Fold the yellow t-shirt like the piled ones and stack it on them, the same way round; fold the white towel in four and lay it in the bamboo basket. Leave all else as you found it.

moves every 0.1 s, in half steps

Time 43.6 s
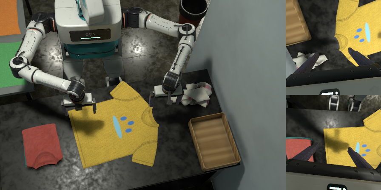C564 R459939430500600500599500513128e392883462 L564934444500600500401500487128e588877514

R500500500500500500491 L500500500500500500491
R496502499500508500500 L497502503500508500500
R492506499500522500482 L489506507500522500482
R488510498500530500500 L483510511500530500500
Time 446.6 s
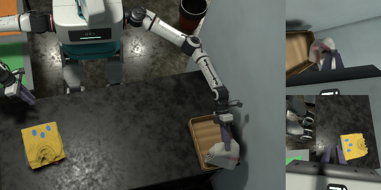C564 R400930440543589485504481402021e329881512 L636916380518553418512416448013e595889504

L502524484493500497500
L501526492496500499500
L502526501500500500500
L499526508504500501500
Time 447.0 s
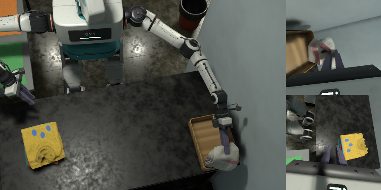C564 R400930440543589485504481402021e329881512 L636923377519550416511414451013e593892503

L497530514508500501500
L497530518510500502500
L497526520510500502500
L498524523512500502500
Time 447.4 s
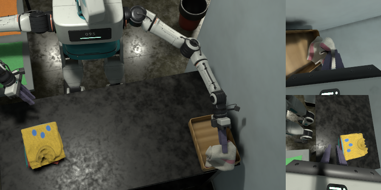C564 R400930440543589485504481402021e329881512 L636928380518555419512417446012e594892504

L495524524513500505500
L495522526514500503500
L496522528514500503500
L496522528514500503500
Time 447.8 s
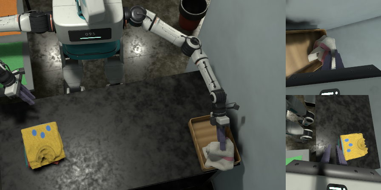C564 R400930440543589485504481402021e329881512 L635933386517563424514423438012e595892507

L495522526514500503500e504490506
L495522524514500503500
L495522524514500503500
L495522524514502503500
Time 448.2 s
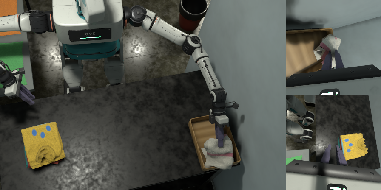C564 R400930440543589485504481402021e329881512 L634939392515572432516430430012e596891508

L495522524514500503500
L495522524514500503500
L495522524512500502500
L495522524511500504500
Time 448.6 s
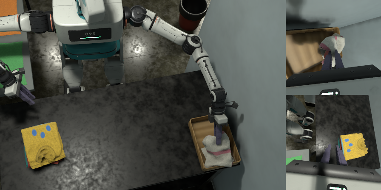C564 R400930440543589485504481402021e329881512 L633943397514577438517437424012e596891508

L495522524511500504500
L496522522512500502500
L497522520512500502500
L497522520512500502500
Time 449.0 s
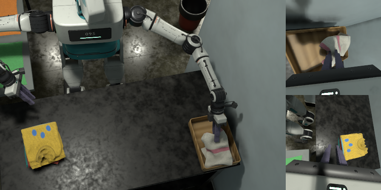C564 R400930440543589485504481402021e329881512 L632949402512583446518445419012e596891509

L497522520512500502500
L495522519512500502500
L496520518510500502500
L497520518510500502500
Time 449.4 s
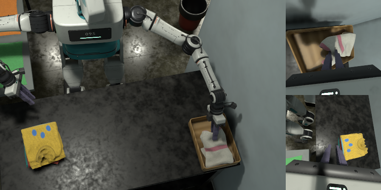C564 R400930440543589485504481402021e329881512 L631953406511587453519452415012e596891508

L497520518510500502500
L497520518509500503500
L498518516509500503500
L497516514508500501500
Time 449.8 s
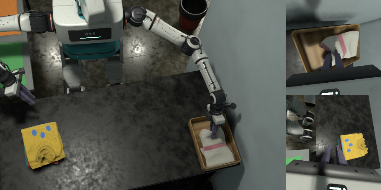C564 R400930440543589485504481402021e329881512 L631958410509591459520458412012e595892507

L497516514508500501500
L497516514508500501500
L496516511507500503500
L496514511507500503500
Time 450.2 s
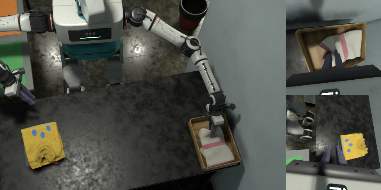C564 R400930440543589485504481402021e329881512 L630961413508593464521463409012e595893506

L498512510506500500500
L502506507504502500500
L499502504
hold
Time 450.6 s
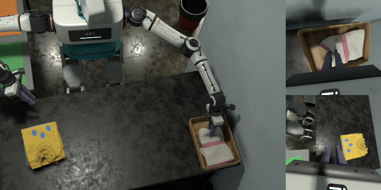C564 R400930440543589485504481402021e329881512 L630963414507594467520466408012e594893505

hold
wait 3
L502492494498500499500
L503484491496500500500
L502478488494500500500
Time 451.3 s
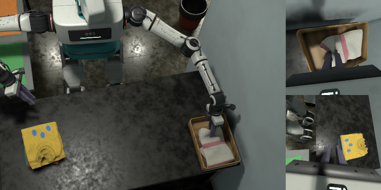C564 R400930440543589485504481402021e329881512 L630961413507593465520464409012e595893506

L503476486493500497500
L504474484493500497500
L504474484492500499500
L504472484492500499500
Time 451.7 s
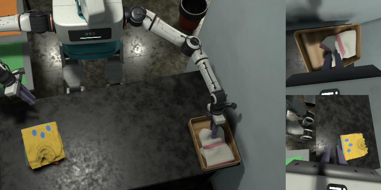C564 R400930440543589485504481402021e329881512 L631956410509591460520459411012e595891506

L504468484491500497500e507488505
L502466484491500497500e507486505
L500466487492500499500e506488502
L503464486492500499500
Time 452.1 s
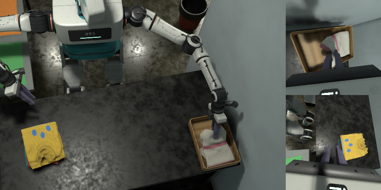C564 R400930440543589485504481402021e329881512 L631948407510588455519453414012e596889507

L505462487492500499500
L503460486493500497500
L503458486493500497500
L502458490
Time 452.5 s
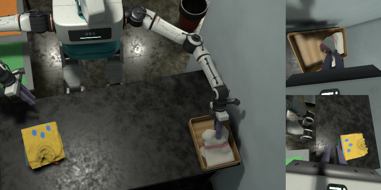C564 R400930440543589485504481402021e329881512 L632940404511586450519449416012e596887508

L501458492496500499500
L500458496
L498456499
L497456501
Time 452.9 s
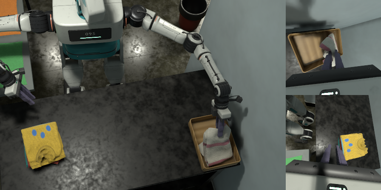C564 R400930440543589485504481402021e329881512 L632931403512585449518447417012e596884507

L497456503501502498500
L496456505503502497500
L494456504503502497500
L493460506503502497500
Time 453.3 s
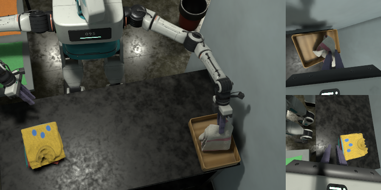C564 R400930440543589485504481402021e329881512 L631922404512586450517448416012e596880506

L493464508504504495500
L492466510506506496500
L491470512507508494500
L491472514509512493500
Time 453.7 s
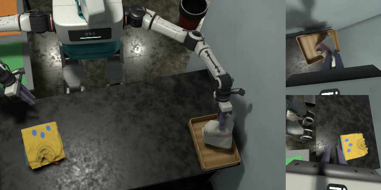C564 R400930440543589485504481402021e329881512 L629913406514587453511452413012e596877505

L487474517510516491500
L485476518512520490500e498480499
L486478520513522488500
L486480520512524490500
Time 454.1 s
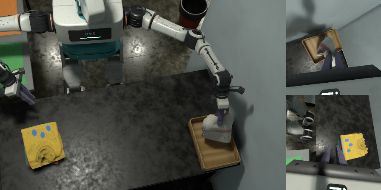C564 R400930440543589485504481402021e329881512 L627907410515590459495459409012e596874505

L486482520514524490500
L486484520514522492500
L487488517511518493500
L492494510506512496500
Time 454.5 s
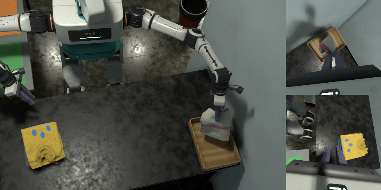C564 R400930440543589485504481402021e329881512 L624904415514593465478468408012e595872504

hold
hold
hold
hold
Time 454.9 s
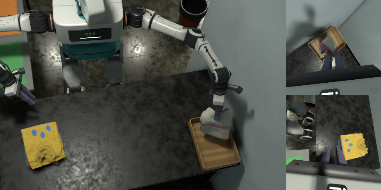C564 R400930440543589485504481402021e329881512 L623904415514593465476469408012e595872505

hold
hold
hold
hold
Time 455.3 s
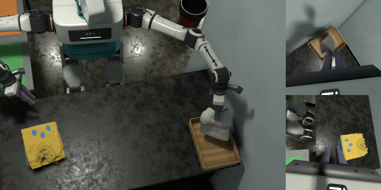C564 R400930440543589485504481402021e329881512 L623904415514593465476469408012e595872505

hold
hold
hold
hold
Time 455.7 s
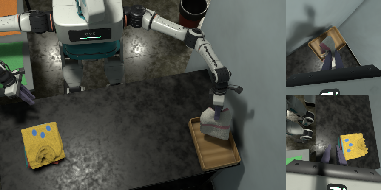C564 R400930440543589485504481402021e329881512 L623904415514593465476469408012e595872505

hold
hold
hold
hold
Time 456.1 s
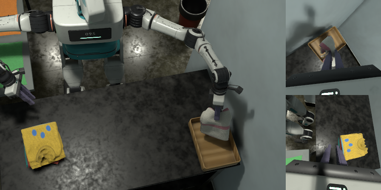C564 R400930440543589485504481402021e329881512 L623904415514593465476469408012e595872505

hold
hold
hold
hold
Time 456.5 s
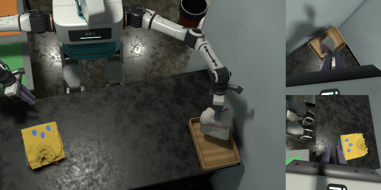C564 R400930440543589485504481402021e329881512 L623904415514593465476469408012e595872505

hold
hold
hold
hold
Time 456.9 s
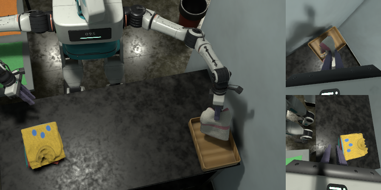C564 R400930440543589485504481402021e329881512 L623904415514593465476469408012e595872505

hold
hold
hold
hold
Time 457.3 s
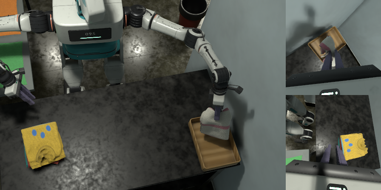C564 R400930440543589485504481402021e329881512 L623904415514593465476469408012e595872505

hold
hold
hold
hold
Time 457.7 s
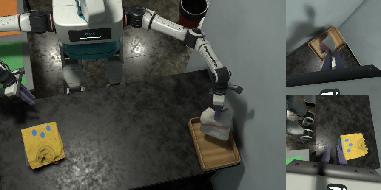C564 R400930440543589485504481402021e329881512 L623904415514593465476469408012e595872505

hold
hold
hold
hold
hold
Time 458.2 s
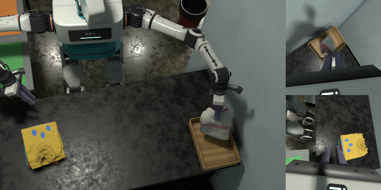C564 R400930440543589485504481402021e329881512 L623904415514593465476469408012e595872505

hold
hold
hold
hold
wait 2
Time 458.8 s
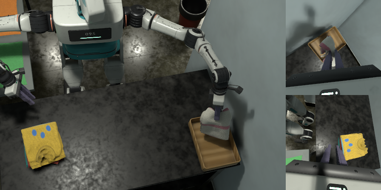C564 R400930440543589485504481402021e329881512 L623904415514593465476469408012e595872505

hold
hold
L499500502501502498500
L499498504503508497500
L496498505507512494500
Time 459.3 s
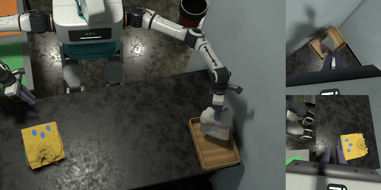C564 R400930440543589485504481402021e329881512 L623904415514593466474470408012e595872505

L494498504507516492500
L495498507507518492500
L495498507507520494500
L495498507507522494500
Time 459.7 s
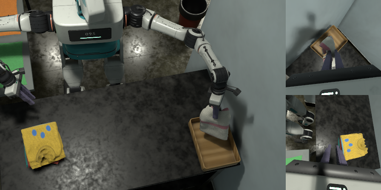C564 R400930440543589485504481402021e329881512 L622903417515594469458477412012e595871504

L493498506509522493500
L493498506509522493500
L495498507509524493500
L495498507507526492500
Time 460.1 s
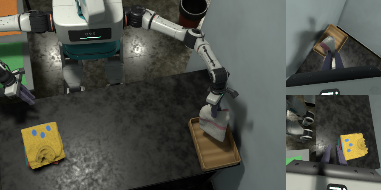C564 R400930440543589485504481402021e329881512 L621903418515595473442486420012e594870503

L493498506507526492500
L493498506509526493500
L494496504509528493500
L496496505507528492500
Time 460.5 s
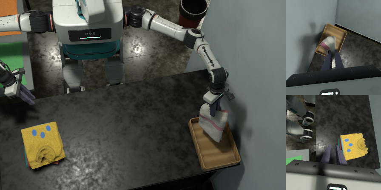C564 R400930440543589485504481402021e329881512 L620903419515596475428493431011e594870502

L498498506507528492500
L498500506507530494500
L497500503507532494500e500492504
L497500503505532491500
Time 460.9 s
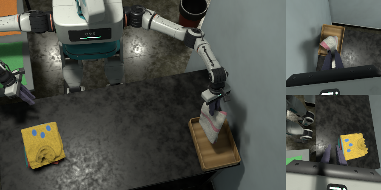C564 R400930440543589485504481402021e329881512 L619902420515596477413502451011e594869503

L499498502505532491500
L500500500505532491500
L501500498505532491500
L500500500505534491500
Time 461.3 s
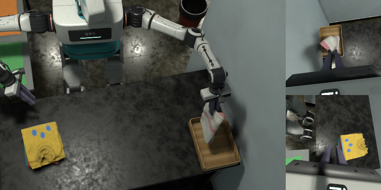C564 R400930440543589485504481402021e329881512 L619903420515596477404509474011e594868503

L500498500505536491500
L501498498505536491500
L501498496503534491500
L501500496503534491500
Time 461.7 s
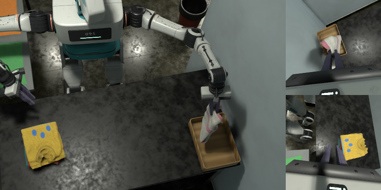C564 R400930440543589485504481402021e329881512 L619902420516596476401516501011e594868503

L503500497503536491500
L503500497503536491500
L503500497503536491500
L504500495502536488500
